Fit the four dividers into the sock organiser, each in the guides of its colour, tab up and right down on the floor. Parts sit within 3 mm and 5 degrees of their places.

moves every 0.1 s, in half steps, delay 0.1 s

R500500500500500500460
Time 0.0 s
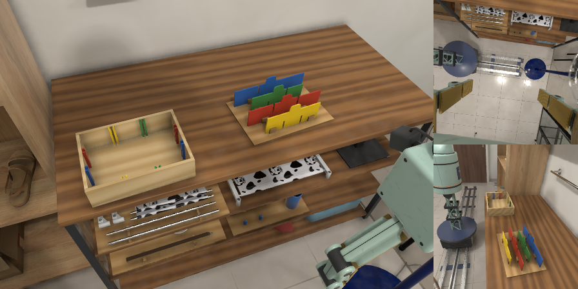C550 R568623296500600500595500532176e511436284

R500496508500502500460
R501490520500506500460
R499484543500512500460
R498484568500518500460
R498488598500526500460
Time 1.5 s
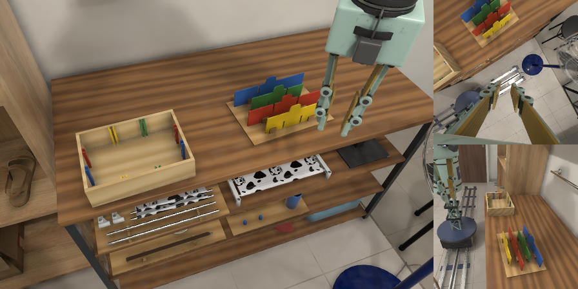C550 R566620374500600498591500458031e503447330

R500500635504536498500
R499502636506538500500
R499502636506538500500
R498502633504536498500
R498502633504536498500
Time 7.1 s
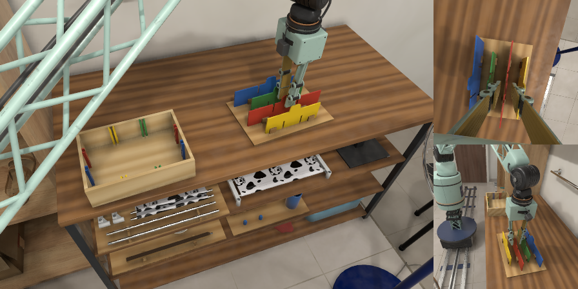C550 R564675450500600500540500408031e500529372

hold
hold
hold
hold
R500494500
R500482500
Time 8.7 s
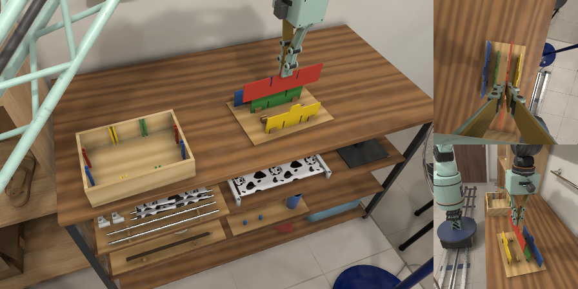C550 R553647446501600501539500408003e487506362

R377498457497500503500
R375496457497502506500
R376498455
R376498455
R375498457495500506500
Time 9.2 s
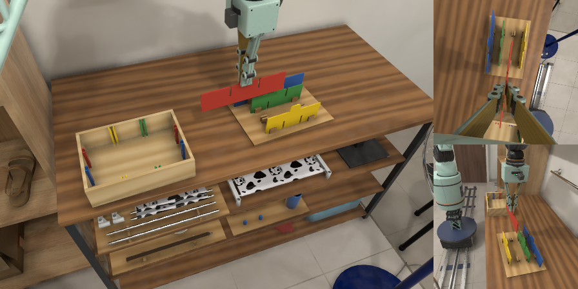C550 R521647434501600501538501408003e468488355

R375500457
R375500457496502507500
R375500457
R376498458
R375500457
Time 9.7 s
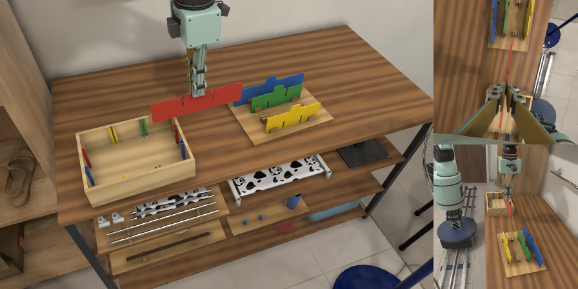C550 R488647422499600501537501407003e451476349

R376500455497502506500
R377504457496502507500
R386510462
R401518467
R426518474
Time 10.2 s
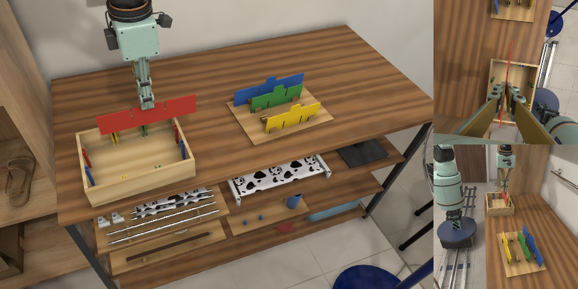C550 R457649410498600500536500407003e435469344

R452514484
R476508494
R492504500
hold
hold
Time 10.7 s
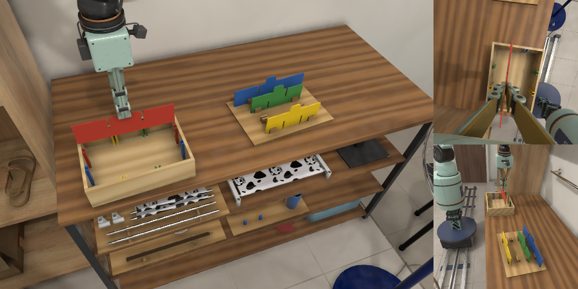C550 R447652407497600499536500407003e432469345

R500500500
R500506500
R500518500500502500500
R501526501
R501526501
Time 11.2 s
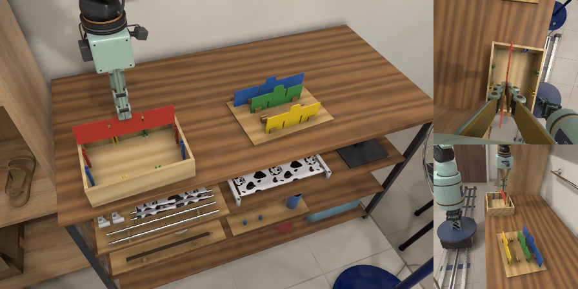C550 R447654407496600499536500407003e433471348

R503522500
R504516501
R506512503
R504512501
R500518500501500499500
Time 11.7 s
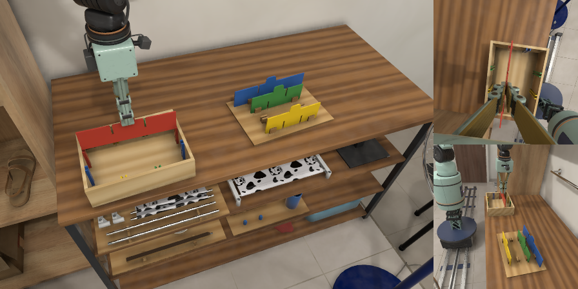C550 R448659408496600499536500407003e435473351

R496524499501500496500
R496530499503500494500
R496534499501500496500
R496536499
R497536500
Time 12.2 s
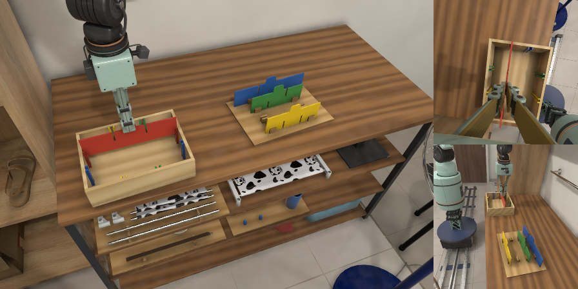C550 R448667407499600500535500407003e434477357

R500536500
R500532500
R499526499
R500516500
R500506500
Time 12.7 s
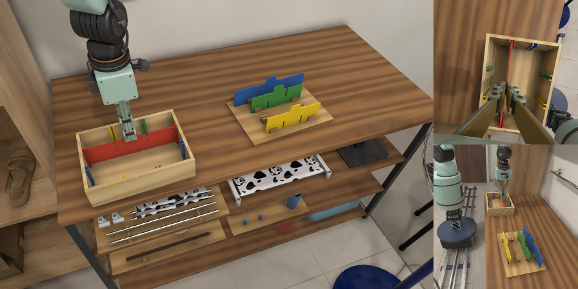C550 R447675407499600500536501407003e436482362

hold
R499502499500500500500
hold
R500502500
R500500500
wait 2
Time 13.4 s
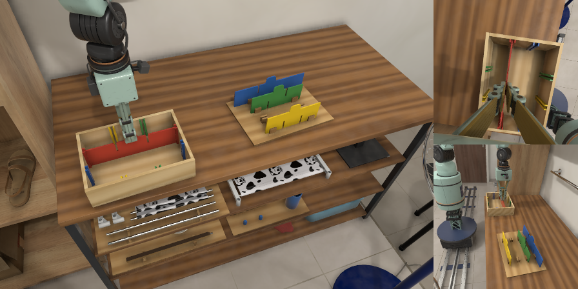C550 R447675407500600500536500407003e435482363

hold
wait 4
R500500500500500500526
hold
hold
hold
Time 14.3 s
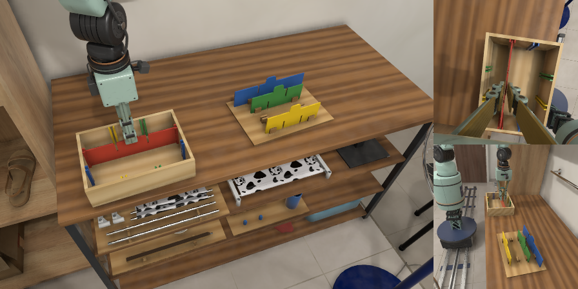C550 R447675407500600500536500407024e436482363

hold
hold
R500498500
R500488500
R500474500
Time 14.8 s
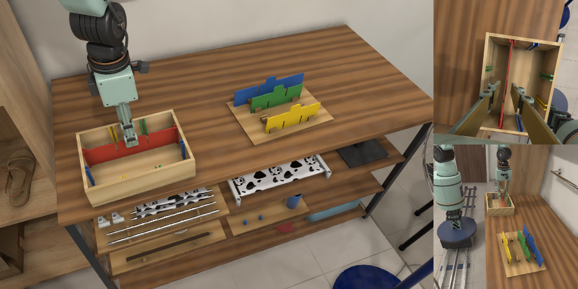C550 R447675407500600500536500407032e435481362

R503452500
R506438503
R520442510
R539460519
R567482533
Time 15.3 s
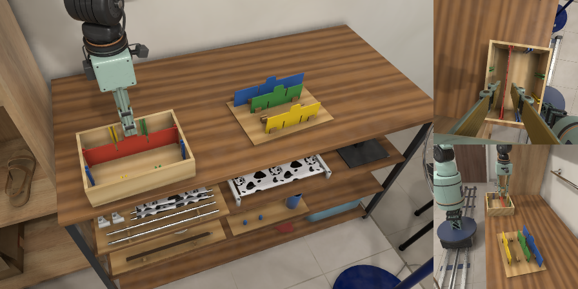C550 R450662409500600501536501407032e435474352

R587494541
R604502548499498499500
R615500552
R619502556501498499500
R619502556
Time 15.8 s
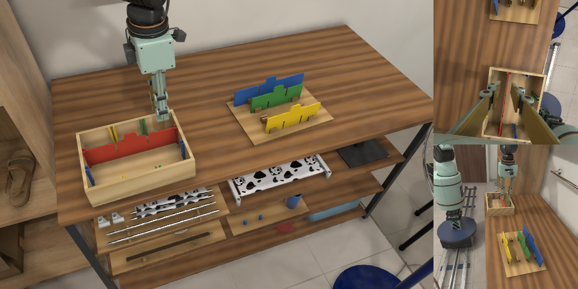C550 R475660421499600499537500407032e451482357

R618502555
R618502555
R619502556503498494500
R619502556
R618502555
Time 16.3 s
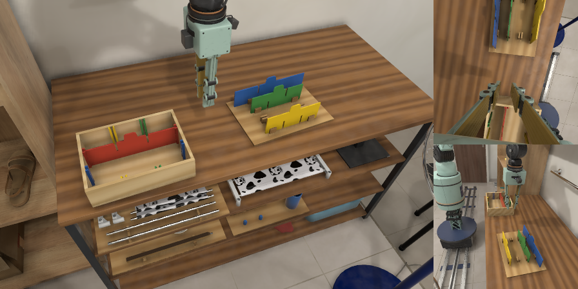C550 R506660436498600499538500407032e468495364

R619502556
R619502556504498496500
R619504556
R619508556
R612512555
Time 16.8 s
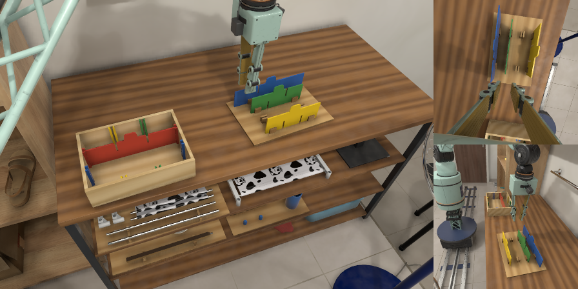C550 R537660450498600499539500408032e485513371

R597518547
R578522538503498494500
R554522527
R533516517
hold
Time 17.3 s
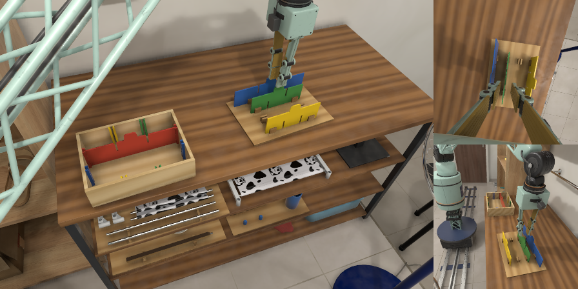C550 R558665460499600499540499408032e495530376

R503502506503500497500
hold
hold
hold
R500502500
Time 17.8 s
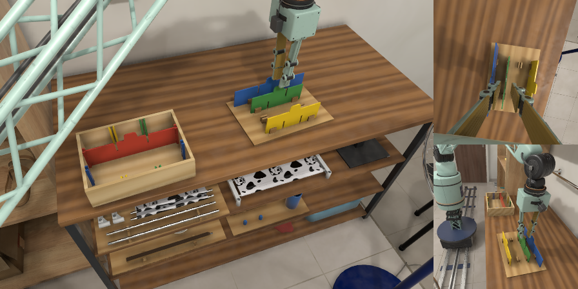C550 R559665461500600500540500408032e495530376

R499512499
R499524499
R499536501
R499542501
R500536500
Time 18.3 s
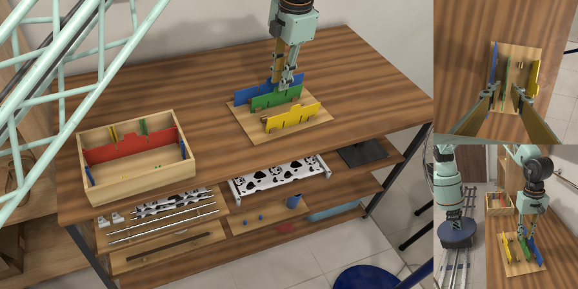C550 R559671461500600500540500408032e496533377

R500524500
R500512500
hold
hold
hold
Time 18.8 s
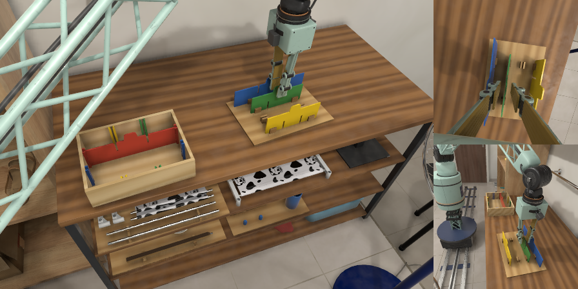C550 R559675461500600500540500408032e496535378

R500500500500500500468
hold
hold
hold
hold
hold
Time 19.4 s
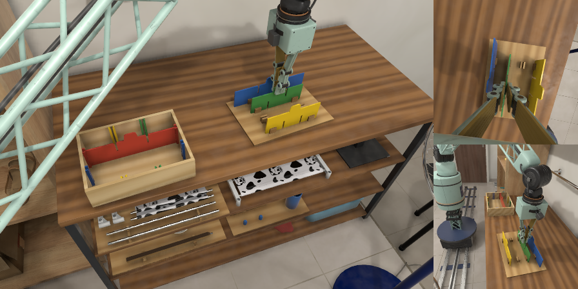C550 R559675461500600500540500408003e496535378

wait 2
R500492500
R500482500
R500458500
R500434500
R500412500
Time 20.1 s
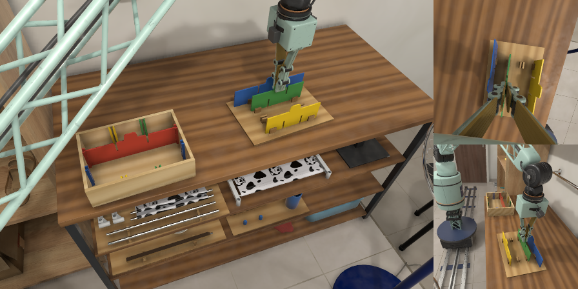C550 R559670461500600500540500408003e495530376

R500404500
R494414497499502501500
R484434491499506501500
R465462482500514500500
R442482469500522500500
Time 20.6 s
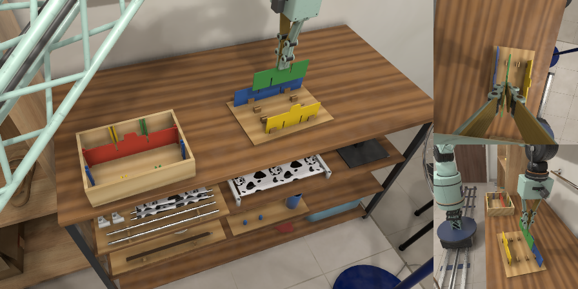C550 R557648460500600501537500407003e490518371

R419494459499530499500
R400498447497538500500
R388498439497542500500
R383496438499544501500
R385498439497544503500
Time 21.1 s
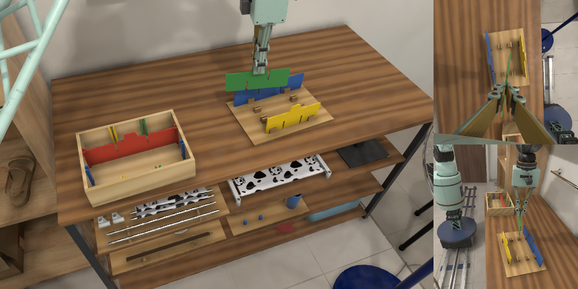C550 R532647447503600502505502400003e473496361

R385500439496544504500
R385500439494544503500
R383498438494544503500
R385498439494544503500
R385500439496544504500
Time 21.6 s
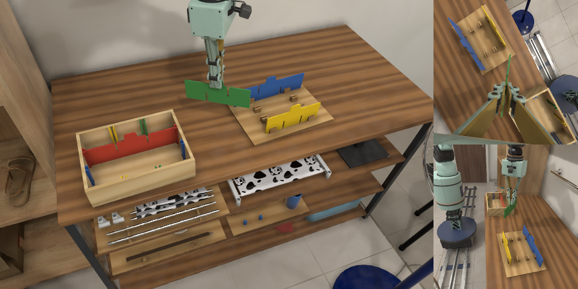C550 R502647430505600500464502407003e456481353

R384500441497544503500
R385500439497544503500
R385498439494544503500
R385500439494544503500
R384502441496546504500
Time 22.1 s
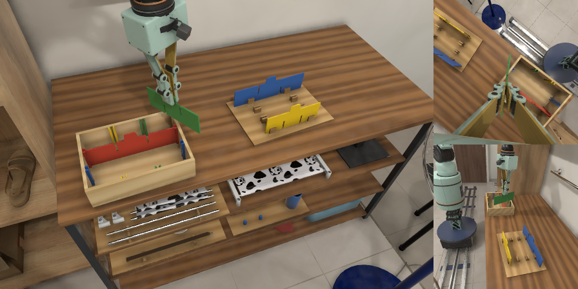C550 R471647413505600498430502429003e439470345

R386504441496544504500
R395510446496540504500
R410518454496534504500
R432520465496526504500
R456516477496518504500
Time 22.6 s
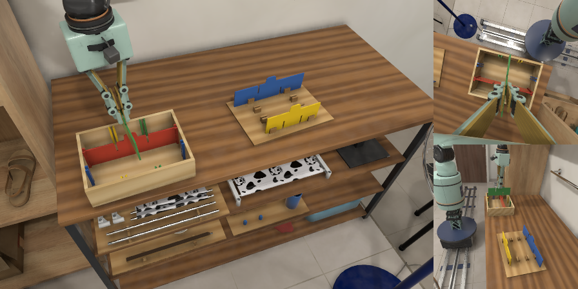C550 R444650399504600496409502458003e426466341

R477508490
R493504499499504504500
hold
hold
hold
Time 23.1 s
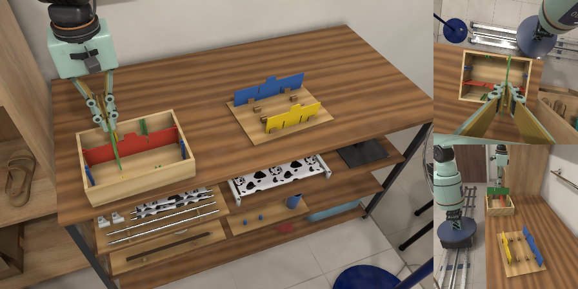C550 R440652397502600495407500465003e426466342

R500512500
R500524500500498500500
R501530501
R500524500
R500518503
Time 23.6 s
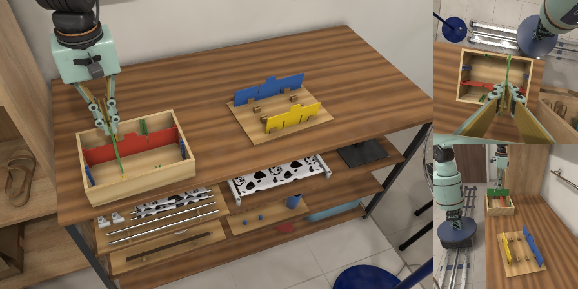C550 R440656397502600494407500464003e427469346

R497514506
R497512506
R499514501
R503520497504500501500
R503526494509500502500
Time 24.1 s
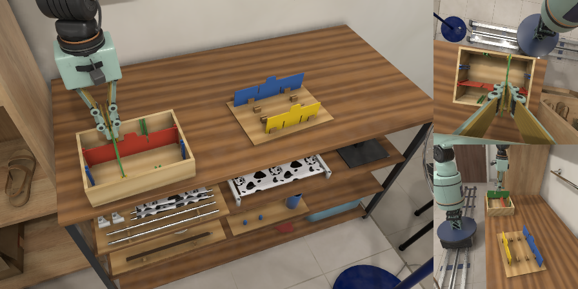C550 R440661397502600495407500464003e427471349

R503530494509500502500
R501534496504500501500
R501538499501500501500
R501538499
R501536499
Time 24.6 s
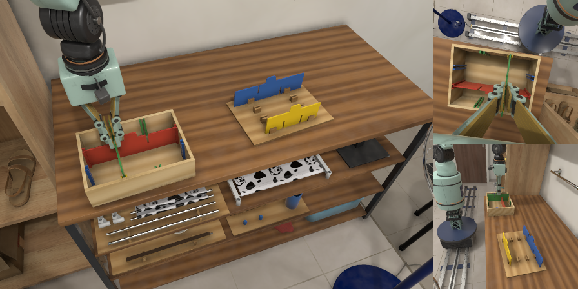C550 R440670396500600500407500464003e430476356

R500530500
R500520500
R500510500
R500504500
hold
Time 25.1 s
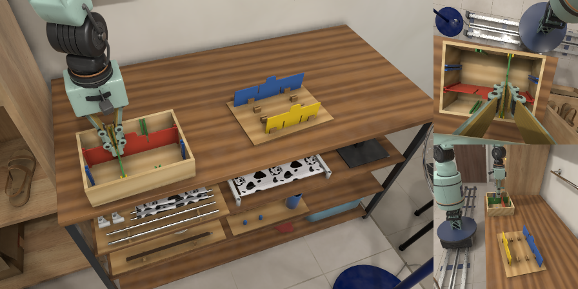C550 R440675396500600500407500464003e431479360

hold
R500500500
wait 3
R500500500500500500526
hold
hold
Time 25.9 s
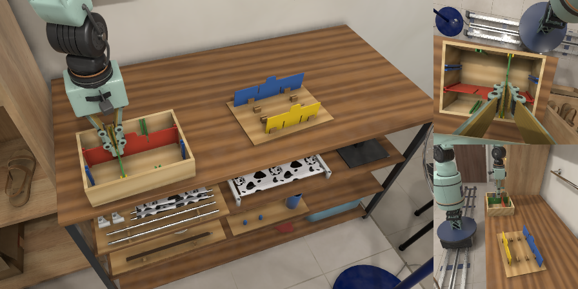C550 R440675396500600500407500464004e431479359

hold
hold
hold
hold
R500492500
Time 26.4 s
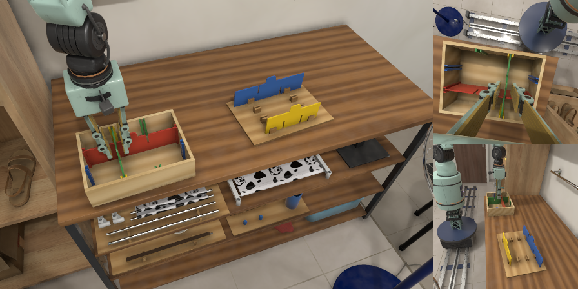C550 R440675396500600500407500464032e431479359

R500480500
R501458501
R503440503
R516440509500494500500
R531454520499488501500
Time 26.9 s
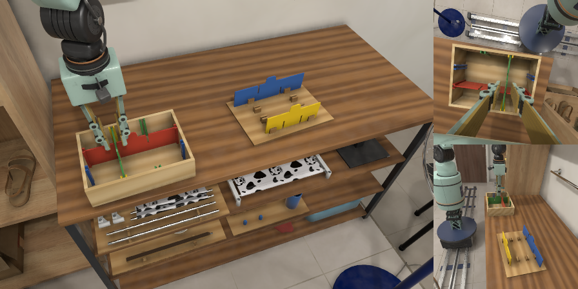C550 R441664397500600501407501462032e430471350

R553476534497478500500
R573490547499470499500
R592502562500464500500
R603502568500460500500
R608502571501458499500
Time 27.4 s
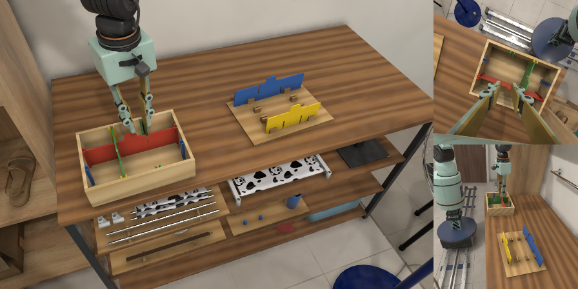C550 R461660410499600499422498438032e441476352

R608502571503458497500
R608502571503456497500
R610500572501456496500
R610500572503458494500
R608502571504458496500
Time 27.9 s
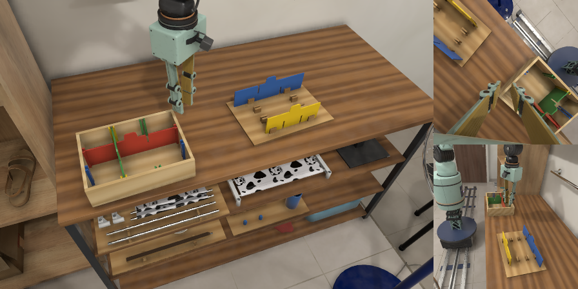C550 R490660430498600498452498412032e457487361

R608504571504456496500
R610504572504456496500
R607502572504458496500
R608502571504458496500
R607502572504458496500
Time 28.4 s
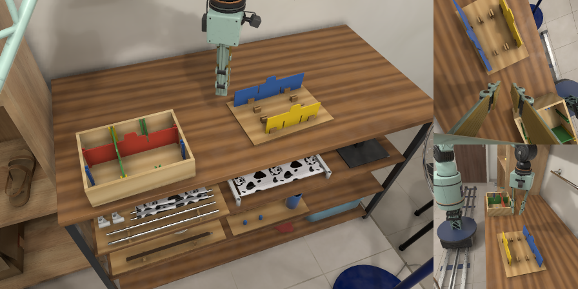C550 R518660448498600498490498400032e472503370

R609504574504456496500
R608506571504458496500
R607510572506458497500
R595518564506462497500
R581524554504468496500
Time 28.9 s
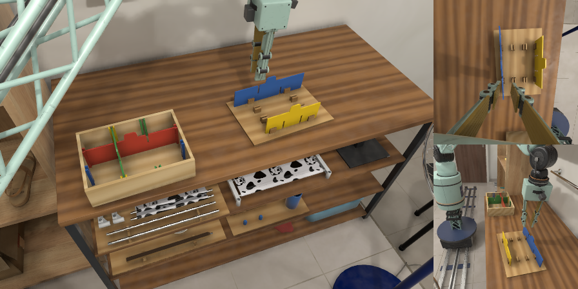C550 R546662467498600498529499404032e488527379

R554524538504478496500
R534518525504488496500
R516508512504494496500
hold
hold
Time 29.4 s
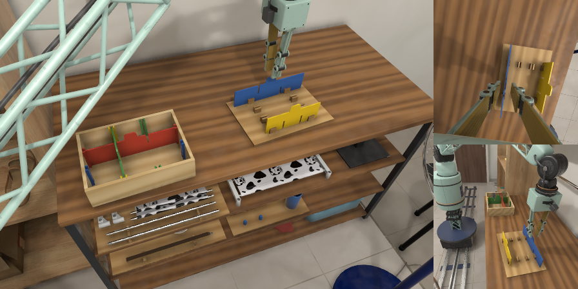C550 R554665473499600499540500408032e492538383

hold
R500512503
R500526503
R499540501
R499540499
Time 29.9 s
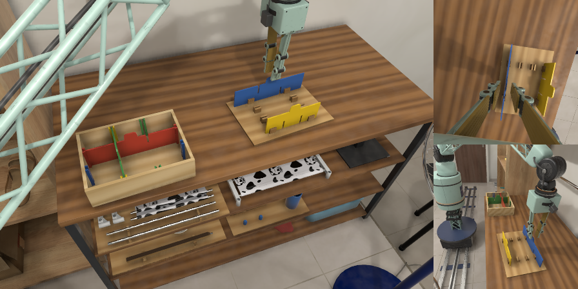C550 R554670473500600500540500408032e493540383

R500534500
R500526500
R500512500
hold
hold
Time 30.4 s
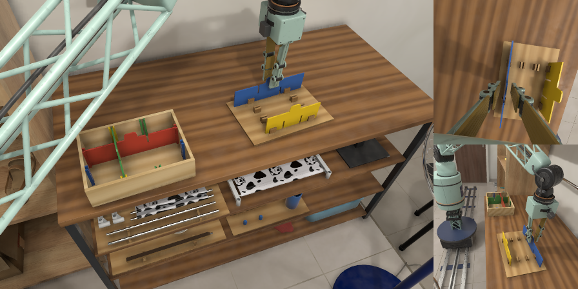C550 R554675473500600500540500408032e493542384

hold
R500500500501500499468
hold
R500500500
hold
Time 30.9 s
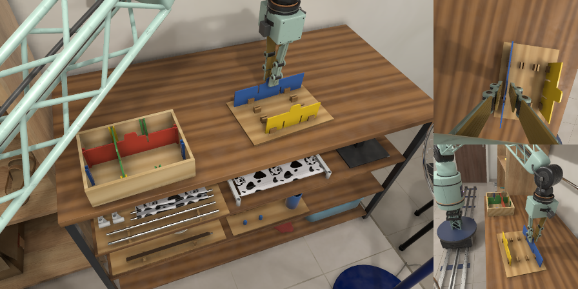C550 R554675473501600501540500408008e493541384

hold
hold
R500498500
R500488500
R500472500
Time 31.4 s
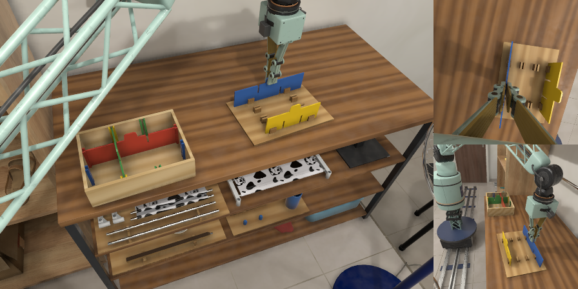C550 R554674473501600500540500408003e493541384

R500442500
R500420500
R500404500
R499406499499498501500
R488424492499492501500
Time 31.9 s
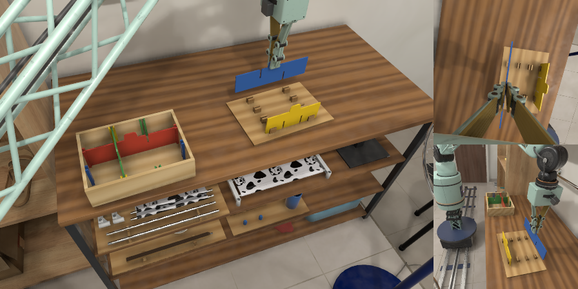C550 R554654473501600501540501409003e490531380

R476448481499480501500
R457476467499462501500
R438492452497446500500
R419498438499432499500
R408496428500422500500
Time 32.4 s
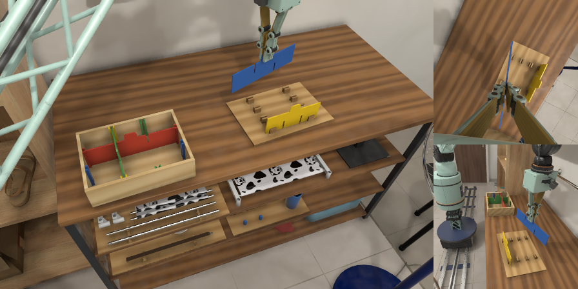C550 R541648463501600502573500431003e481512372

R403496423499416501500
R403498423496416502500
R404498424494416503500
R403498426494416503500
R403500426496416504500
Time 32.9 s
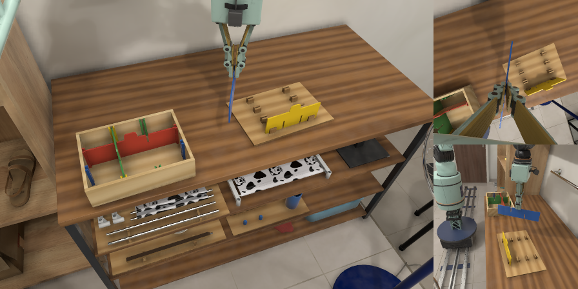C550 R516647442502600504600498503003e467490359

R404500424496416504500
R404498424496416504500
R404498427494416503500
R404498427494416503500
R404500424496416504500
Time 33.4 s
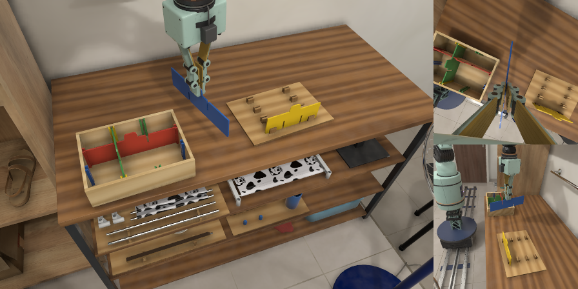C550 R490647422500600503569498573003e453476348

R404500424496416504500
R405500426496416504500
R404502427496416504500
R406506428496418504500
R417514436496428504500
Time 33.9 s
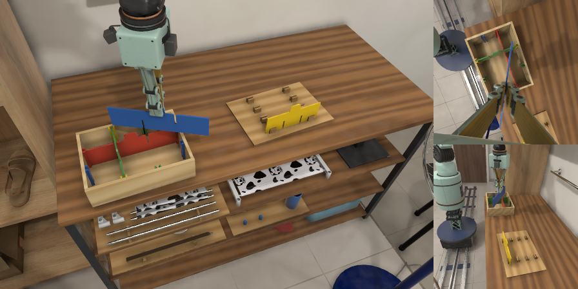C550 R465648401498600502498498600003e440466338

R432518450496442504500
R454518467496458504500
R472512480496474504500
R488506492
hold
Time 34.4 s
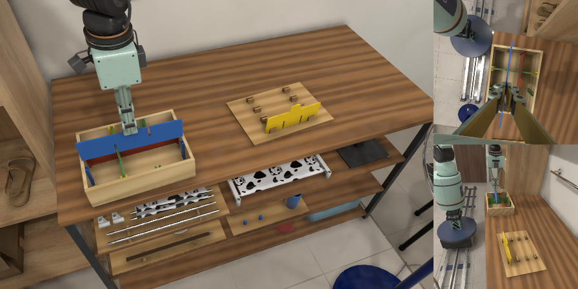C550 R453651392496600499464500593003e436465337

hold
hold
R501512501
R501524501499500501500
R501530501
